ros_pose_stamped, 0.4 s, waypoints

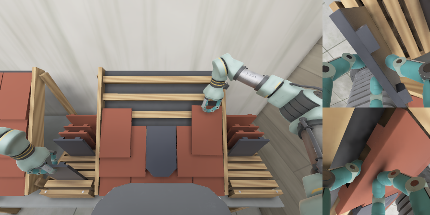R 564 -250 1113, -2 0 -100, -100 0 2, 15, tips 0 -26 150, 2 9 145, -7 8 143. L 315 522 962, 0 0 -100, 100 0 0, 29, tips 0 23 147, 20 -12 147, -19 -11 147. Base. Head 0 42. Camera 109 2 1538, 74 0 -67, 0 -100 0
right_pose: {position: {x: 0.5642, y: -0.2499, z: 1.1125}, orientation: {x: 0.708, y: -0.707, z: -0.007, w: 0.006}}
right_gripper: {position: 0.0148}
right_thumb: {thumb_x: 0.0000, thumb_y: -0.0264, thumb_z: 0.1497}
right_index: {index_x: 0.0023, index_y: 0.0092, index_z: 0.1445}
right_middle: {middle_x: -0.0065, middle_y: 0.0080, middle_z: 0.1430}
left_pose: {position: {x: 0.3154, y: 0.5218, z: 0.9622}, orientation: {x: -0.708, y: -0.706, z: 0.001, w: 0.001}}
left_gripper: {position: 0.0293}
left_thumb: {thumb_x: 0.0000, thumb_y: 0.0227, thumb_z: 0.1465}
left_index: {index_x: 0.0198, index_y: -0.0116, index_z: 0.1466}
left_middle: {middle_x: -0.0194, middle_y: -0.0110, middle_z: 0.1466}
base: {forward: 0.0000, left: 0.0000, turn_left: 0.000}
head: {pan: 0.002, tilt: 0.734}

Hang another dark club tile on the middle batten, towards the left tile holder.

right_pose: {position: {x: 0.5704, y: -0.2509, z: 1.1044}, orientation: {x: 0.707, y: -0.705, z: 0.034, w: -0.034}}
right_gripper: {position: 0.0250}
right_thumb: {thumb_x: 0.0000, thumb_y: 0.0108, thumb_z: 0.1283}
right_index: {index_x: -0.0250, index_y: -0.0145, index_z: 0.1167}
right_middle: {middle_x: 0.0205, middle_y: -0.0117, middle_z: 0.1193}
left_pose: {position: {x: 0.3155, y: 0.5219, z: 0.9621}, orientation: {x: -0.707, y: -0.707, z: 0.000, w: -0.005}}
left_gripper: {position: 0.0308}
left_thumb: {thumb_x: 0.0000, thumb_y: 0.0239, thumb_z: 0.1466}
left_index: {index_x: 0.0207, index_y: -0.0112, index_z: 0.1467}
left_middle: {middle_x: -0.0200, middle_y: -0.0119, middle_z: 0.1467}
base: {forward: -0.0004, left: 0.0007, turn_left: 0.000}
head: {pan: 0.003, tilt: 0.734}
